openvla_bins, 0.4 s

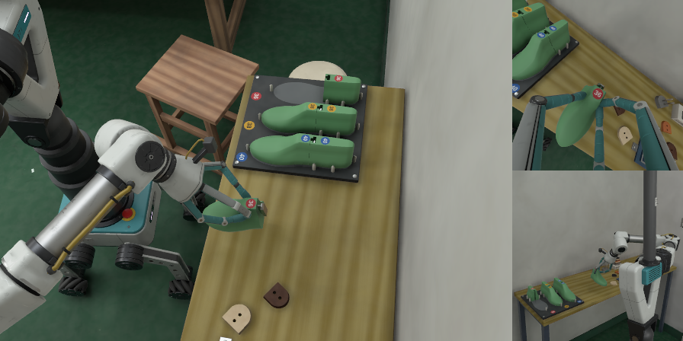R -22 83 976, 66 42 62, -7 86 -51, 20, tips 0 -31 198, 4 6 196, -6 8 196. Base. Camera 1025, -8 -51 -86

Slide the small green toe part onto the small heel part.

157 55 164 127 121 132 8 128 129 128 129 127 128 127 128 128 128 128 128
